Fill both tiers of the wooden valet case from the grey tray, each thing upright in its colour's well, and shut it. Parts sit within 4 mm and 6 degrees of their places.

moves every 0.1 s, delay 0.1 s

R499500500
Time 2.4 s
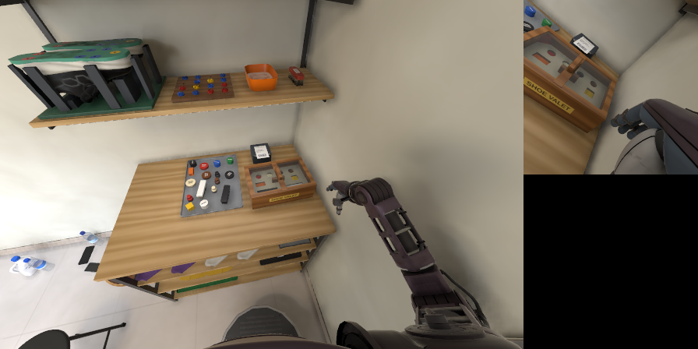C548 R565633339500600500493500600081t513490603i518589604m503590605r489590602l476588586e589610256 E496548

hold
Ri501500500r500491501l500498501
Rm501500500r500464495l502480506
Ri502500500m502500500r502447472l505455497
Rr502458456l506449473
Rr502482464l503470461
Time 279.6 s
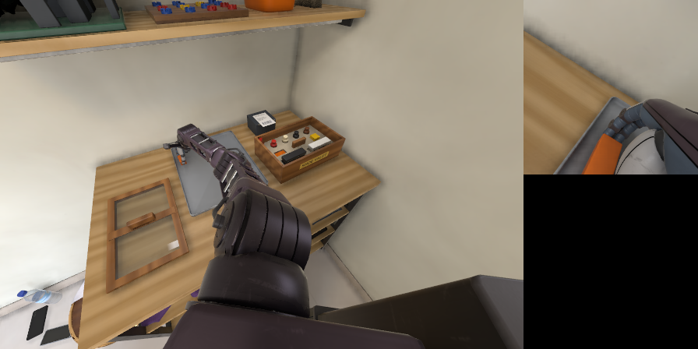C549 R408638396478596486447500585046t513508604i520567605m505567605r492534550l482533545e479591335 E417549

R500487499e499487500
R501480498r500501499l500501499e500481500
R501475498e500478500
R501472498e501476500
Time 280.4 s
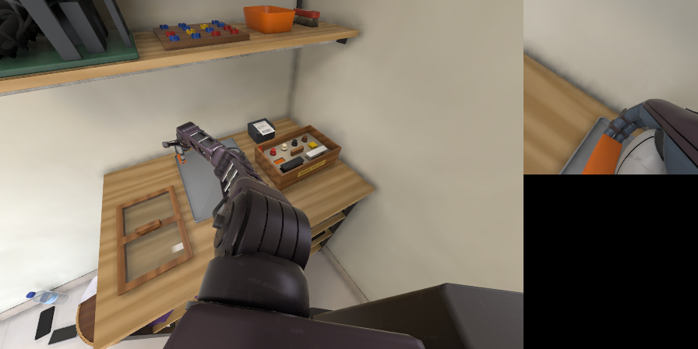C549 R408636396478596486448500585046t513508604i520567605m505567605r492535547l482535543e480592335 E417549

R501477498e499478500
R501477499e499477500
R501478499e499477500
R500477499e499477500
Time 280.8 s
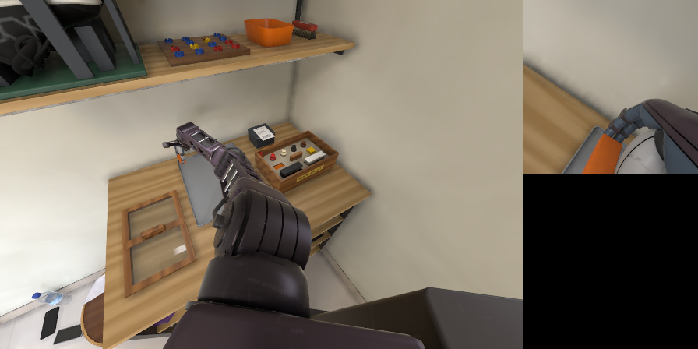C549 R408636396478596486447500585046t513508604i520567605m505567605r491536547l482535542e480592335 E417549

R500478498e499478500
R500478498e499478500
R501478498e499478500
R501477498e499477500
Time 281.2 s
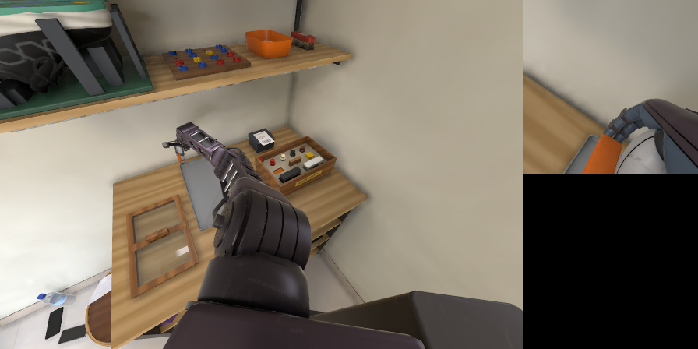C549 R408636395478596486447500585046t513508604i520567605m505567605r491536547l482535542e480592335 E417549

R501476498e499476500
R500475499e499476500
R500477499e498478500
R501482499e498480499
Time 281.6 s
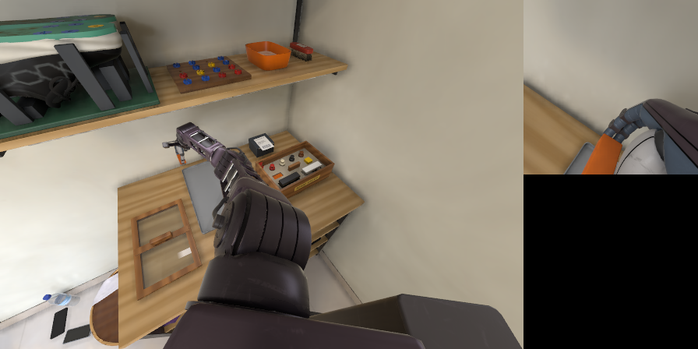C549 R408636396478596486447500585046t513508604i520567605m505567605r491536547l482535542e480592335 E417549

R501489498e497483498
hold
R500498498
hold
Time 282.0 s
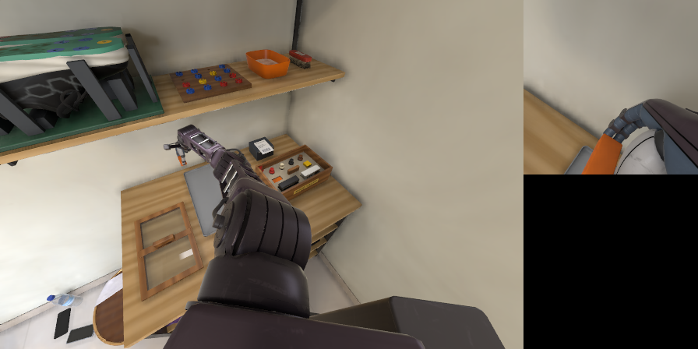C549 R408638395478596486447500585046t513508604i520567605m505567605r491536547l482535542e479592335 E417549

Rt500514499r500501500
hold
R502498498
R510500498501503500500
R521501498500508500500
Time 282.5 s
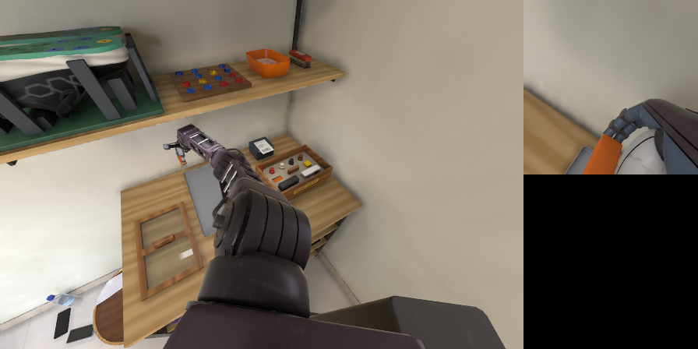C549 R408638395478596486447500585046t512508605i520567605m505567605r491536547l482535542e479592335 E417549

R535503498500513500500
R544503498500517500500
R549504498500519500500
R550504498500520500500
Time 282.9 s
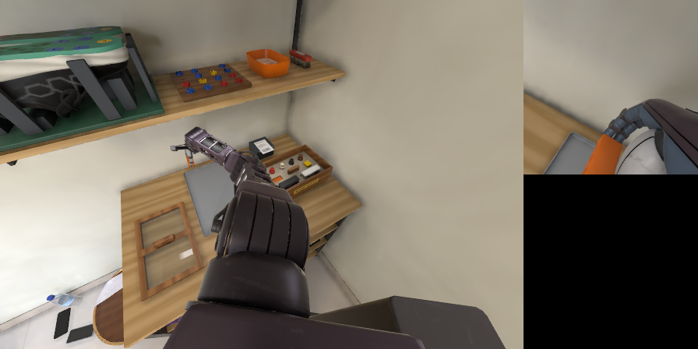C549 R420639395476597490461500592046t512508605i520567605m505567605r491536547l482535542e492596335 E417549

R551505498500521500500
R550506498500521500500
R550506498500521499500
R550506498500520499500
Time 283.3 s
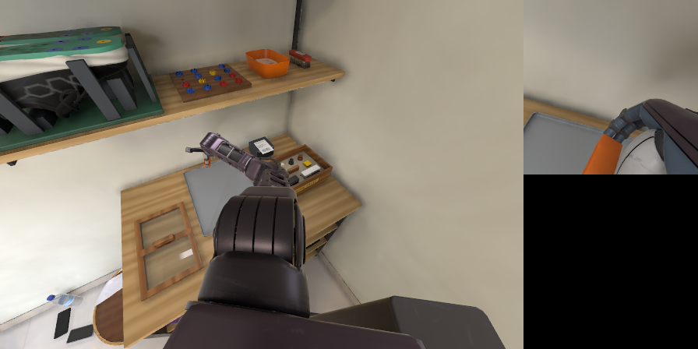C549 R439641396473596497488499599046t512508605i520567605m505567605r491536547l482535542e508600332 E417549

R550506498500520499500
R550506498500520500500
R549506498500521500500
R549506498499520499500
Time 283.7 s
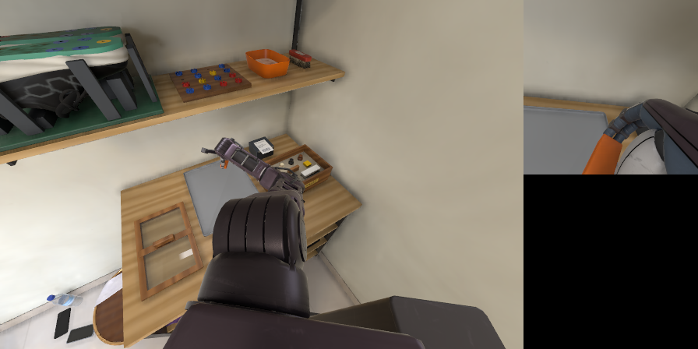C549 R459643396474596505515499599046t512508605i520567605m505567605r491536547l482535542e519605325 E417549

R548506498499520499500e518506486
R549506498500520500500e517505486
R549506498500521500500e515505486
R550506498500521499500e512505487
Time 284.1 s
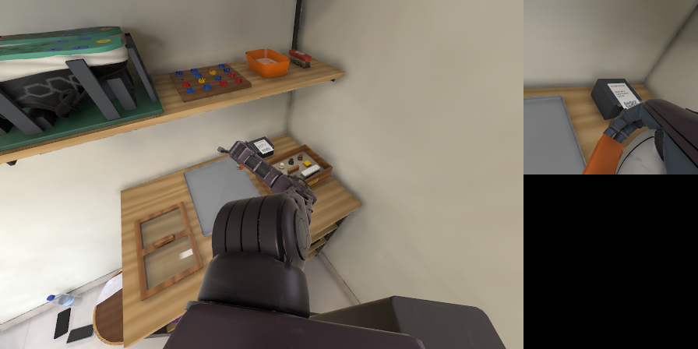C549 R478646396476596511541500591046t512508605i520567605m505567605r491536547l482535542e526608319 E417549

R548506498500520499500e510504488
R547506499500520499500e509503490
R544508499500520499500e505503492
R540510499500521499500e502504494
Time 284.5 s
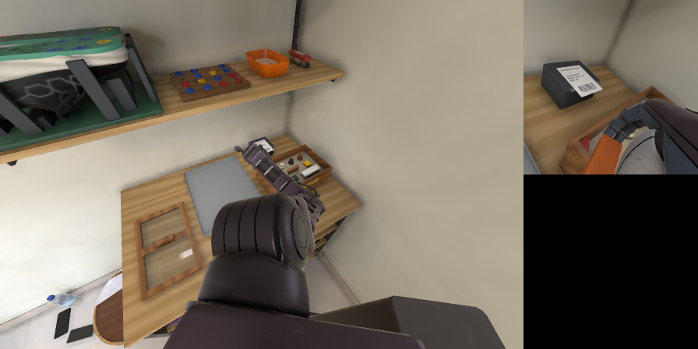C549 R498648396480597517564500576046t512508605i520567605m505567605r491536547l482535542e531609314 E417549

R535513499500520500500
R531517498500518500500
R528525498500512499500
R525532499501506499500
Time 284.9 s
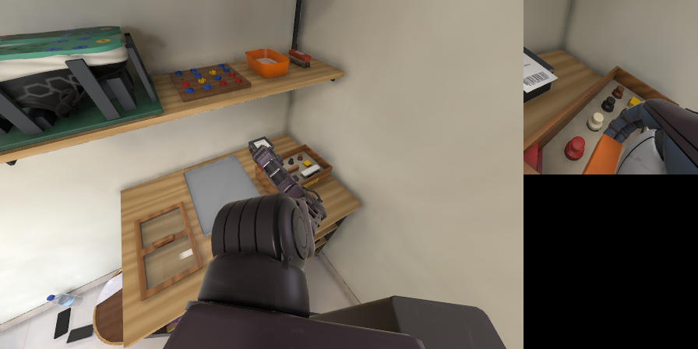C549 R513653396485597521582501557046t512508605i520567605m505567605r491536547l482535542e531611311 E417549

R517532499
R508527499
R501516499
hold
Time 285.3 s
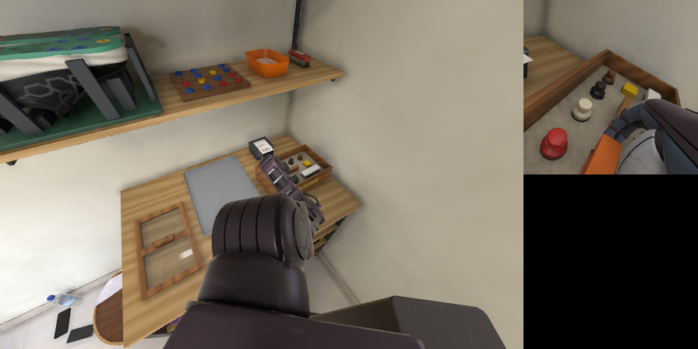C549 R520665396487597522585500552046t512508605i520567605m505567605r491536547l482535542e530613310 E417549

hold
Rt502515499i500494500
hold
hold
